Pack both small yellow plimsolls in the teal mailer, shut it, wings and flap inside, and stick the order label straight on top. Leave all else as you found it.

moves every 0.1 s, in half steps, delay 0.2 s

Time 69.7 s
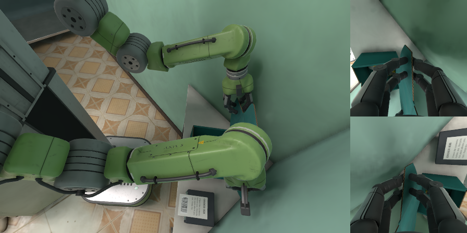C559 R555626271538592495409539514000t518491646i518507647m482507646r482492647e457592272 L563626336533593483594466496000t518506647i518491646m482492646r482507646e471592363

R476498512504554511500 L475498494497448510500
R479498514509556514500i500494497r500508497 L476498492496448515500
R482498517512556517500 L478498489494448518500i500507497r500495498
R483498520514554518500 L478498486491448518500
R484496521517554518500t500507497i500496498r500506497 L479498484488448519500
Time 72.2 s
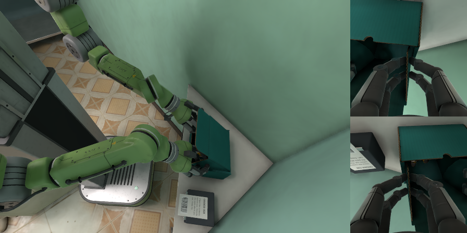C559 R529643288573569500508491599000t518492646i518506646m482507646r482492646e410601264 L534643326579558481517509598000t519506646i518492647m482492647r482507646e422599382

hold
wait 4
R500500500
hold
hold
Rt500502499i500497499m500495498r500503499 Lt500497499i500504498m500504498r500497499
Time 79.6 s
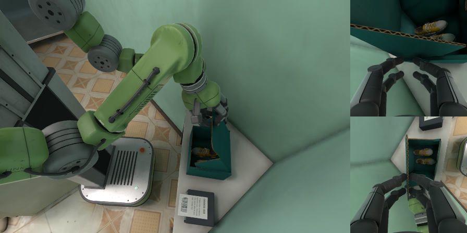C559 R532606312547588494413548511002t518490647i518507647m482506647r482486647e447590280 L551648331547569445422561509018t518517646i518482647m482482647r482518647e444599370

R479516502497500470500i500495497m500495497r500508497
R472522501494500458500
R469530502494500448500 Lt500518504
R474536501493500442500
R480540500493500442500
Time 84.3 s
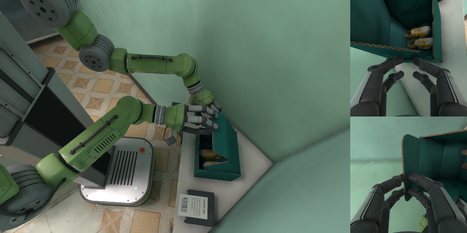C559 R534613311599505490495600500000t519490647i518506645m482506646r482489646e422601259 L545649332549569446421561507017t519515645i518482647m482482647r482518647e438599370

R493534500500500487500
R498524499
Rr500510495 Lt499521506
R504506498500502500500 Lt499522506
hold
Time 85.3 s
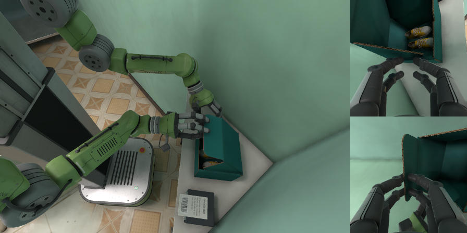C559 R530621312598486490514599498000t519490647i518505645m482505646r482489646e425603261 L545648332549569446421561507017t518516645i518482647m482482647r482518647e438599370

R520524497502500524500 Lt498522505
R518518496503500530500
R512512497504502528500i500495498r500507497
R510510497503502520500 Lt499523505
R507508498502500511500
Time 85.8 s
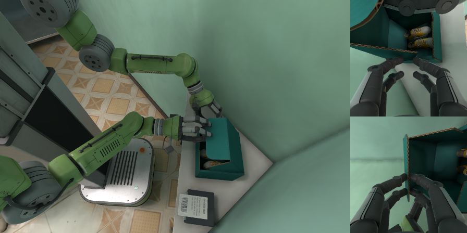C559 R534627311600500490500600500000t519492646i518506646m482506646r482491644e424602262 L545648331549569446421562507017t518515645i518482647m482482647r482518647e438599370

hold
Ri500492497m500492497
hold
R506506499500500503500t500506498i500494498m500494498r500504499
R507518498502498511500t500502499i500498499m500498499r500501499
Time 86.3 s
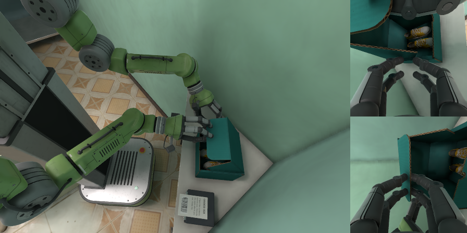C559 R534627311599506490494600500000t519492646i518507646m482507647r482492644e424602261 L545648331549569446421562507017t518516645i518482647m482482647r482518647e438599370

R511532496501496518500t500499500i500501500m500501500r500499500
R516538495501498526500t500499500r500499500
R519538494503500530500t500498500i500501499m500501499r500499500
R521532496503500530500t500497500i500499498m500499498r500498501 Lt499524505
R518526496503500527500t500494501i500502497m500501497r500494502
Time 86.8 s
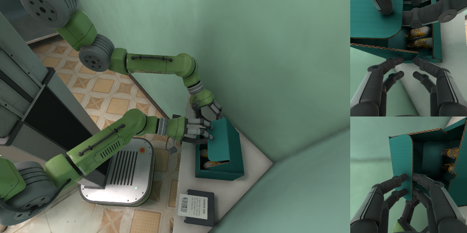C559 R536633311598518492482598501007t519490645i518513649m482513649r482489644e424602262 L545648332549569446421562507017t518516645i518482647m482482647r482518647e438599370

R504508498503500527500t500488501i500507497m500508496r500486503
R483486500501500528500t500488501i500512498m500513497r500483502
R459466502502502534500t500492500i500509500m500510499r500483501
R446448502503502540500t500498500m500504501r500487501 Lt499523504
R462422501503500542500i500501501r500494500
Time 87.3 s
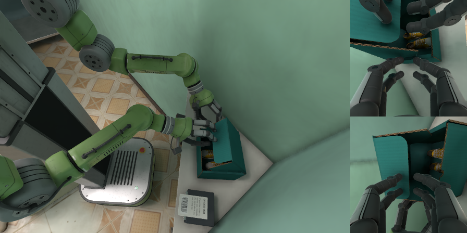C559 R536635310592538493462592503027t519478647i518521646m482521646r482476646e423601262 L545648332549569446421561507018t519516646i518482647m482482647r482518647e438599370

R486398502504500545500r500504500
R506384502504500548500r500509500
R522388501503498550500r500509500 Lt499522505
R553424499504498545500r500506500
R580460497504500538500
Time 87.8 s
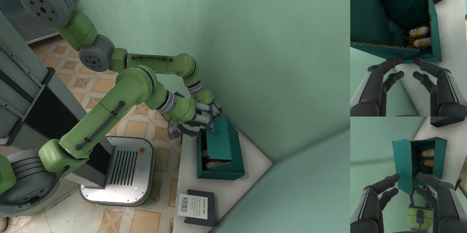C559 R528614311571570494430571506034t519476647i518525647m482525647r482469647e429596268 L545648332549569446421561507019t519517645i518482647m482482647r482518647e438599370

R576484494501500528500
R555494493501500518500
R528498496 Lt499521505
hold
hold
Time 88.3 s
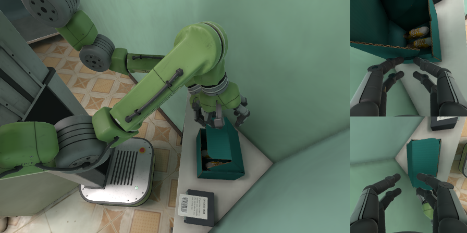C559 R545603310545589496411545507033t519476647i518525647m482525647r482475647e456586283 L545648332549569446421561507019t519517645i518482647m482482647r482518647e438599370

R498500499 Lt498521505
hold
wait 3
R500502500
Lt499520506
hold
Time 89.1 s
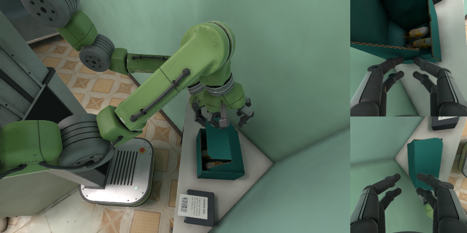C559 R545603310546589496411546507033t519476647i518525647m482525647r482475647e456586283 L545648332549569446421561507018t518517645i518482647m482482647r482518647e438599370

hold
hold
R501510498 L500506497
R500520497500498497500 L501492496504498501500t498521504
R498524499501498496500 L498490493504494501500
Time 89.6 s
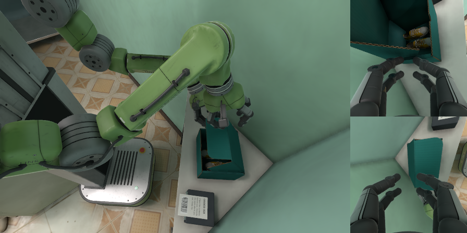C559 R545604310546589496411546507033t519476647i518525647m482525647r482475647e456586283 L545648332549569446421561507018t519516646i518482647m482482647r482518647e438599370

R497522500501498496500 L492494491503490500500t499514502
R497520500501498496500 L489504494t500509501
R496520499499498494500 L492510497t500505501
R498520499499498494500 L494518498502500501500t501502500
R498522499501498496500 L496524499t501502501
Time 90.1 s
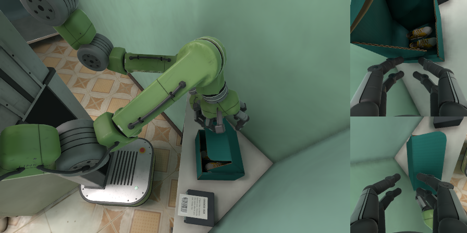C559 R545610310549587497413549505033t519476647i518525647m482525647r482475647e453589282 L545646331551569450421561503029t517527649i518482647m482482647r482518647e436598371

R500526500501498496500 L498526499t500502501
R501530498 L498524499t500504502
R501536498500498497500 L496520499t499507502
R504542498
R504546498 L498514499
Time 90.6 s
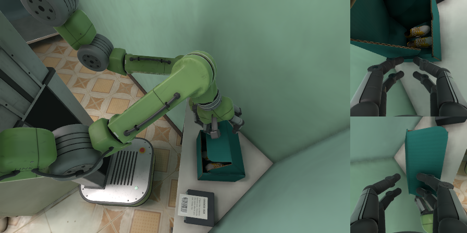C559 R545618310552585498415552504033t519476647i518525647m482525647r482475647e448593279 L544649331551569449421561503017t519515646i518482647m482482647r482518647e436599371

R501546498500500497500
R491546498498500489500 Lt498512504
R481542498499500482500
R476540499500500477500 Lt498513504
R474542501500500473500
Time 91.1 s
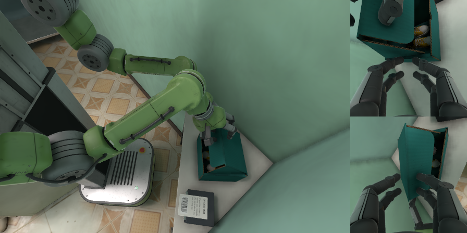C559 R544628310557582497418557503033t519476647i518525647m482525646r482475647e444596277 L545649330551569449421561503016t519514645i518482647m482482647r482518647e437599371

R477542500499500472500 Lt499514504
R482542501497500473500
R487536500498500476500 Lt499515504
R490532500500500480500
R494520501 Lt499516505
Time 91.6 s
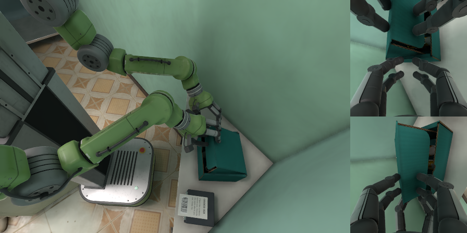C559 R538638310574567497433574502033t519475647i518525647m482525646r482475647e429600269 L545649330551569449421561503016t518514645i518482647m482482647r482518647e437599371

hold
Lt499516505
Lt499516504
Rt499500500
R503500500500500507500m500499501 Lt499517504
R501498498500498517500
R501496498501498528500m500498500
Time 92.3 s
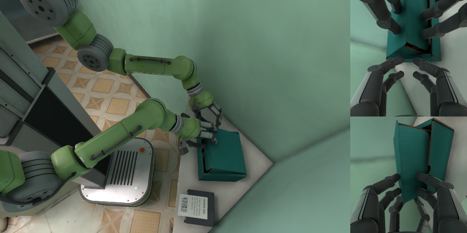C559 R537641310578562497438578503034t518475647i518525647m482525647r482475647e426600267 L545649330552569449421561503017t518515646i518482647m482482647r482518647e437599371

R500498497501498538500
R498502499501500538500t501500500
R497508500501500533500m500500499 Lt500517504
R494518501500500523500
R493528500500500513500m500501500 Lt499518504
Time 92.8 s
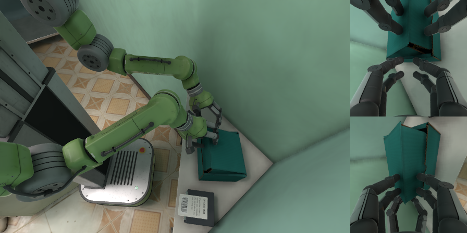C559 R536641310560580498420560502034t518475647i518525647m482524647r482475647e433599272 L545649330552569449421561503018t518516646i518482647m482482647r482518647e437599371

R493534500r500501500
R494534498
R496528499
R496526499
R497524500
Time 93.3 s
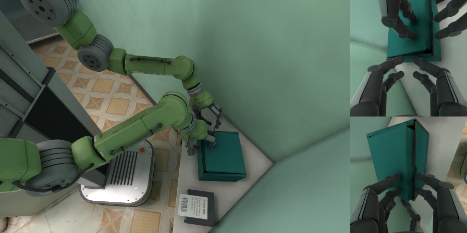C559 R534648310550586499414550502034t519475647i518525647m482525647r482475647e435599273 L545649330552569449421561503018t519516646i518482647m482482647r482518647e437599371

R500520500
hold
R497506500 L492516501
R489506504499502502500 L485516506504504501500
R479506512499504502500 L476514509504506501500
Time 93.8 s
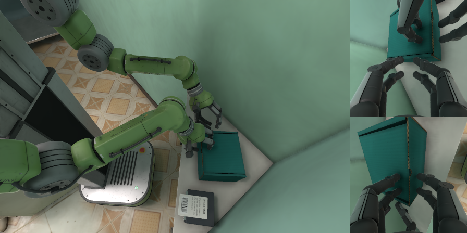C559 R533653310551586499414551502034t519475647i518525647m482525647r482475646e435600273 L545649330552569449421561503018t519516646i518482647m482482647r482518647e437599371

R472504517499506502500 L472512511502506501500t499514503
R468504516499506502500r500506500 L478498513500506500500t500492498
R468504516500506503500t500502500r500507499 L475498514500508500500t501487497
R470504513500506503500 L476498512501506498500t501489498
R481504508r500509498
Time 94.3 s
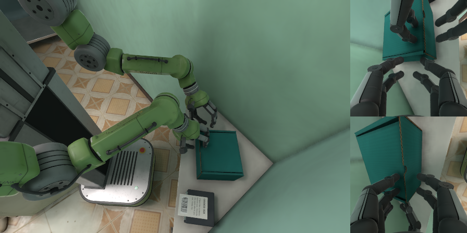C559 R528653313551586496414551506035t519474647i518525647m482525647r482471647e433600272 L540651333549570448421560507031t517530649i518482647m482482647r482518647e433599371

Rt499502499 L496500502500502500500
Rr500509498 Lt500499500
hold
Rr500509499
R496504499499500502500r500510499
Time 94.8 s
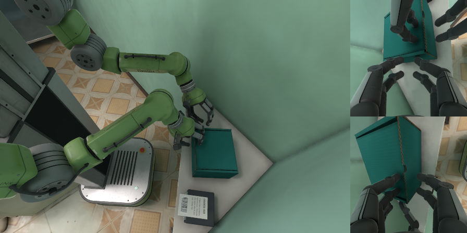C559 R525653315551586495414551508034t518475647i518525647m482525647r482473647e432600271 L537650334548570446421561509020t518519647i518482647m482482647r482518647e431598371

Rr500510498 L497500500
Rt501500500r500510498 L497502500
hold
Rr500511498 L500500500
hold
